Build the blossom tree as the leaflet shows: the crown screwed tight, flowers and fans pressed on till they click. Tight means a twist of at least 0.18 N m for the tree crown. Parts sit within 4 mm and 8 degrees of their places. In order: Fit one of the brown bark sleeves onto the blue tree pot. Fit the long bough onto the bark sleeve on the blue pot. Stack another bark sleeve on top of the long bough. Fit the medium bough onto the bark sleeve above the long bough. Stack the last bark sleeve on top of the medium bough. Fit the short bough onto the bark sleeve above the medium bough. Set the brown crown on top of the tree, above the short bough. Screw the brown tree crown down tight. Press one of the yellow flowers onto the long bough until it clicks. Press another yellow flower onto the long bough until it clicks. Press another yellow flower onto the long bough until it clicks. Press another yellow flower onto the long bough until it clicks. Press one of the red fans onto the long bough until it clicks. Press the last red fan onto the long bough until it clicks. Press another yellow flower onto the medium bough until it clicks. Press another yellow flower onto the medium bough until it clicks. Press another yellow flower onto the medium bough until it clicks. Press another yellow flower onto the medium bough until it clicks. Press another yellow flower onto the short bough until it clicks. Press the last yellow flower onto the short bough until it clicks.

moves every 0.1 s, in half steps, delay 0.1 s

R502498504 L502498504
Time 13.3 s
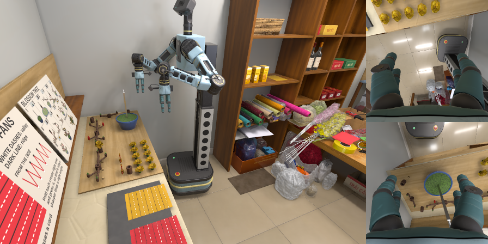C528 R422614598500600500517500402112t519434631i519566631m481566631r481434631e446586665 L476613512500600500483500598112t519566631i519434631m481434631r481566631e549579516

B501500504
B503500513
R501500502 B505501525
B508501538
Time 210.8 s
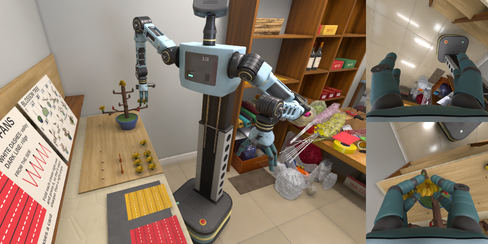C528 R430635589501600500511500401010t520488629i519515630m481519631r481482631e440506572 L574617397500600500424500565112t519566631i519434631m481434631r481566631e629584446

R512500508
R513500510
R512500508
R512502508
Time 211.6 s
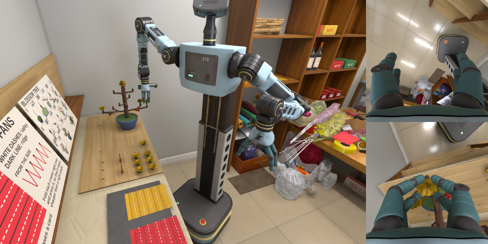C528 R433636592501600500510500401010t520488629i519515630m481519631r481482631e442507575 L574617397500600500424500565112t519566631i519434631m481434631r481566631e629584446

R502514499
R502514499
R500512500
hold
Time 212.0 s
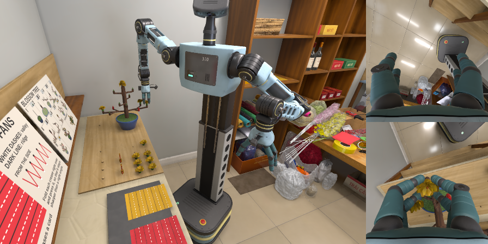C528 R433638592501600500510500401010t520488629i519515630m481519631r481482631e442509576 L574617397500600500424500565112t519566631i519434631m481434631r481566631e629584446

hold
hold
Rr500518493
Rt499502499i500493497m500489496r500511496
Rt499490501i500505500m500501499r500498499
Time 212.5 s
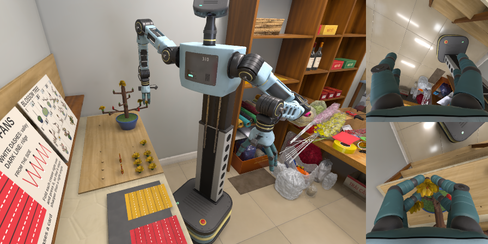C528 R433639592500600500510500401010t520488630i519515630m481519631r481482631e442509577 L574617397500600500424500565112t519566631i519434631m481434631r481566631e629584446

Rt499483501i500514501m500510500r500489500
Rt499482501i500516501m500512500r500488500
Ri500515501m500511500r500489500
Rt500496500i500506500m500505500r500495500
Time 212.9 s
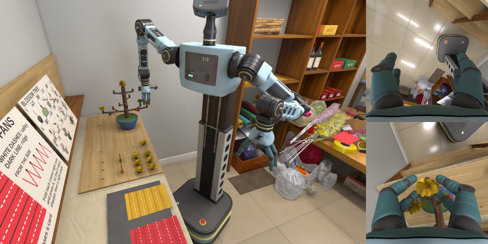C528 R433639592501600500510500401039t519471631i519527631m481528631r481473631e442510577 L574617397500600500424500565112t519566631i519434631m481434631r481566631e629584446

Rr500499500
Ri500499500m500499500
hold
R502498499
R502486499
R502470499
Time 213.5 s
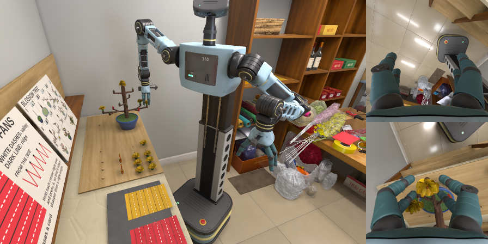C528 R433639592501600500510500401045t519469631i519530631m481530631r481470631e442510577 L574617397500600500424500565112t519566631i519434631m481434631r481566631e629584446

R502446490500504500500
R505430476498506501500
R511442441498514501500
R515466404498520501500
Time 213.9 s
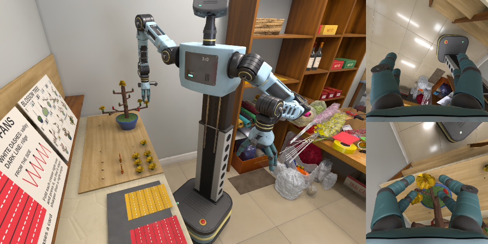C528 R434630590500600500508500400045t519469631i519530631m481530631r481470631e443503573 L574617397500600500424500565112t519566631i519434631m481434631r481566631e629584446

R520496380500526500500
R520514371499528498500
R520528371499532498500
R520534376497534499500
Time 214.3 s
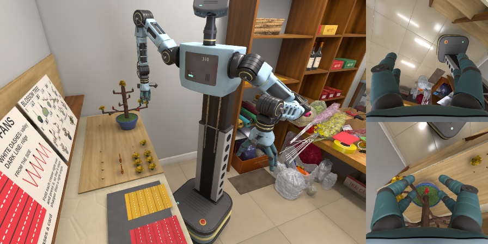C528 R436629570500600501494501400045t519469631i519530631m481530631r481470631e443498565 L574617397500600500424500565112t519566631i519434631m481434631r481566631e629584446

R521538377498536501500
R520540380498536501500
R520542380498538501500
R519542383498540501500e468606551
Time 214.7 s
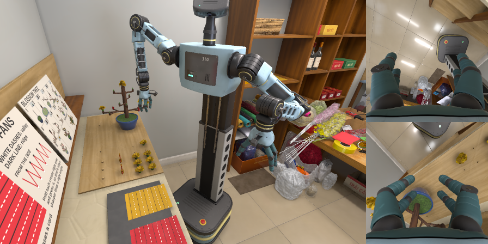C528 R439636550501600501473501404045t519469631i519530631m481530631r481470631e437505566 L574617397500600500424500565112t519566631i519434631m481434631r481566631e629584446

R519544383498540501500
R519546383498540501500
R519548383498538501500
R517550384498538501500
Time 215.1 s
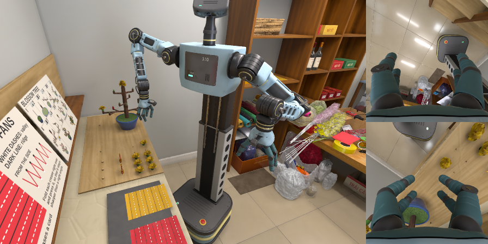C528 R442643530501600501452501412045t519469631i519530631m481530631r481470631e432524574 L574617397500600500424500565112t519566631i519434631m481434631r481566631e629584446

R517552384499538503500
R519554383499538503500
R519558385499536503500
R519560383499534503500
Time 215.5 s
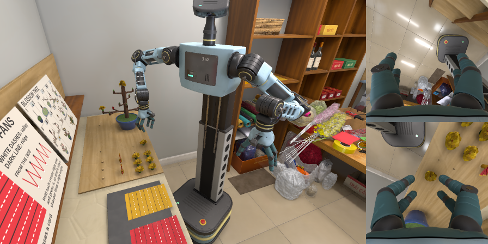C528 R444652511501600500434501425045t519469631i519530631m481530631r481470631e432557577 L574617397500600500424500565112t519566631i519434631m481434631r481566631e629584446

R519564385499530503500
R519566389499526503500
R516566408499520503500
R512560433499514503500
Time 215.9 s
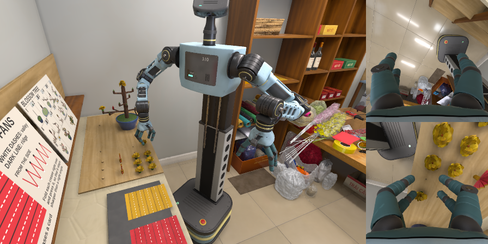C528 R447663492501600501422501438045t519469631i519530631m481530631r481470631e439585566 L574617397500600500424500565112t519566631i519434631m481434631r481566631e629584446

R508542464
R504522485
hold
hold
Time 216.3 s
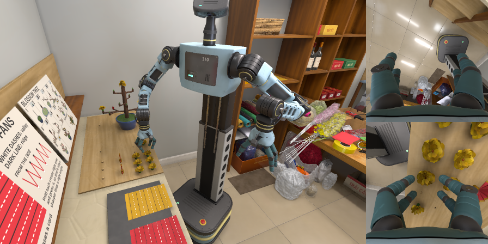C528 R448669485500600501419500442045t519469631i519530631m481530631r481470631e443594558 L574617397500600500424500565112t519566631i519434631m481434631r481566631e629584446

hold
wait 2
R503516503497500499500t500504500i500495500m500496500r500505500
R506532504
R508544503t500504500m500496500r500505500
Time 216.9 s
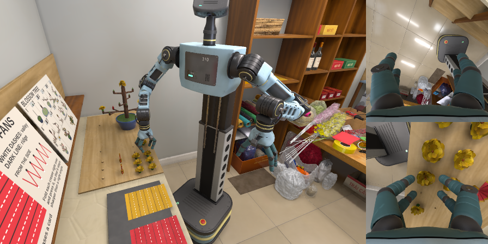C528 R448670485500600500419500441043t519470631i519529631m481529631r481471631e443594558 L574617397500600500424500565112t519566631i519434631m481434631r481566631e629584446

R505546502t500504500i500495500m500496500r500505500
R503536501t500504500i500495500m500496500r500505500
R501524502t500504500m500496500r500505500
R499512503t500504500i500496500m500496500r500505500
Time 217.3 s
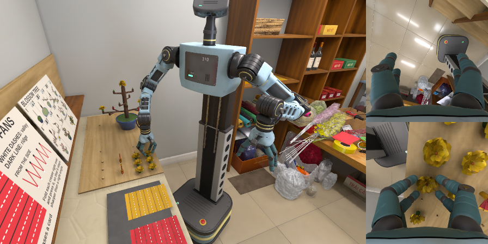C528 R449677485500600500419500442032t519476631i519523631m481524631r481477631e446596557 L574617397500600500424500565112t519566631i519434631m481434631r481566631e629584446

Rt500504500i500496500m500496500r500505500
Rt500504500i500496500m500496500r500505500
Rt500504500i500499500m500496500r500499500
Rt500504500i500501500m500501500r500499500
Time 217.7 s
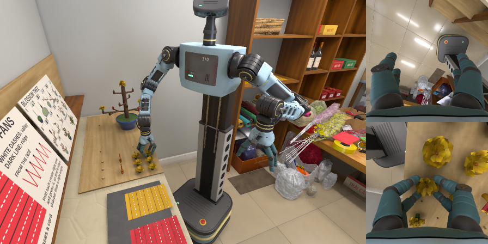C528 R449679485500600499419500442023t519480631i519520631m481521631r481482631e446596557 L574617397500600500424500565112t519566631i519434631m481434631r481566631e629584446

Rt500502500i500495499m500496499r500505499
Rt500505498i500488496m500489497r500513496
Rt500508497i500482494m500483494r500517494
Rt500508497i500485495m500486495
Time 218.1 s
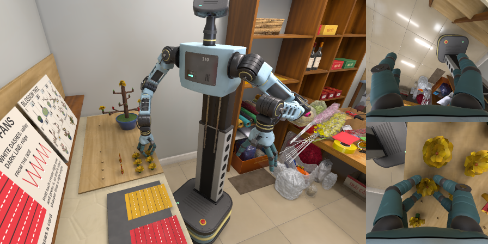C528 R449679485500600499419500442019t519483631i519518631m481519631r481483631e446596557 L574617397500600500424500565112t519566631i519434631m481434631r481566631e629584446

Ri500486495
R501492502r500516493
R501476502t499507497
R494454507500498500500i500486494m500488495r500517493e479478511
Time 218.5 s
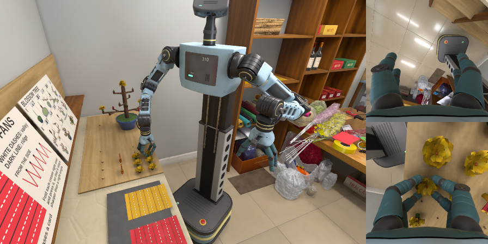C528 R449679485500600499419500442016t519484630i519516630m481516630r481483631e446596557 L574617397500600500424500565112t519566631i519434631m481434631r481566631e629584446

R481432517500496500500t499507497m500487495
R462416534500492500500t500508497i500485494m500486495r500517493
R442410552500488500500
R425410568502486499500
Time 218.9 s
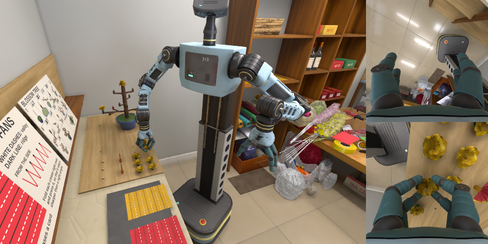C528 R447669487500600499420499440015t519485629i519516630m481516630r481484631e442591560 L574617397500600500424500565112t519566631i519434631m481434631r481566631e629584446

R416416576502484499500
R409422581502482499500
R406426585502480499500
R404430586502480499500
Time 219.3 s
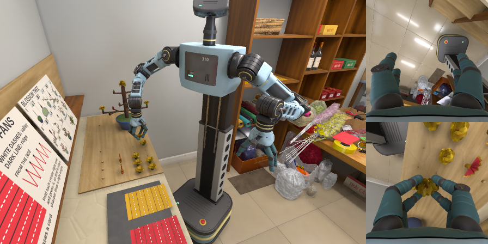C528 R434655499500600499426499433015t520485629i519516630m481516630r481484631e434574571 L574617397500600500424500565112t519566631i519434631m481434631r481566631e629584446

R403432584500480500500
R402436586500480500500
R402438586500478500500
R401442587500478500500
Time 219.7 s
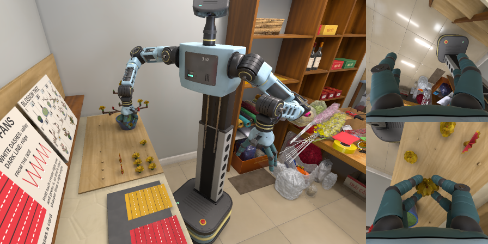C528 R418644513500600499434500425015t520485629i519516630m481516630r481484631e430548577 L574617397500600500424500565112t519566631i519434631m481434631r481566631e629584446

R399444588500478500500
R397446589501480502500
R400448590503480501500
R400450590503480501500
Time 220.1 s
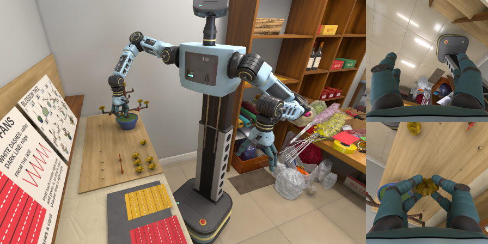C528 R401635528500600499444500417015t520485629i519516630m481515630r481484631e432529576 L574617397500600500424500565112t519566631i519434631m481434631r481566631e629584446

R398454591500480500500t499506498i501485494m501488495r501517493
R397460593500482500500
R397468593500484500500
R408484584503486501500
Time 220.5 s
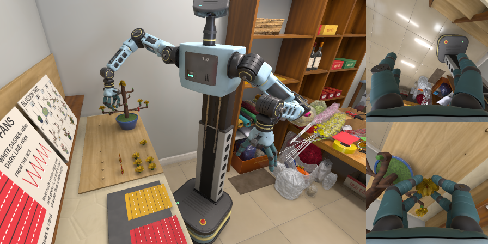C528 R384627543500600499453500411015t519485629i519516630m481515630r481484631e434525578 L574617397500600500424500565112t519566631i519434631m481434631r481566631e629584446

R427506567
R454518544503494501500
R478518525
hold
